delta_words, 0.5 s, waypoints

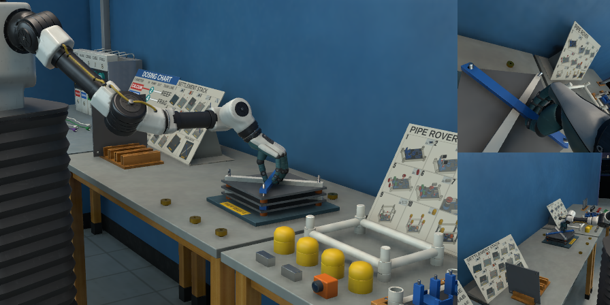R 127 519 1946, 1 100 5, 99 0 -15, 16, tips 14 28 125, 21 59 126, 4 58 125, -13 56 122, -27 54 109. Base. Camera 615, 0 22 98, 100 0 0

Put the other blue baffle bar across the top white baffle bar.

R right 2 down 4 near 1 tipaway 0 close 15t499514496i500492497m500498499r500497500l500500500 B500500500
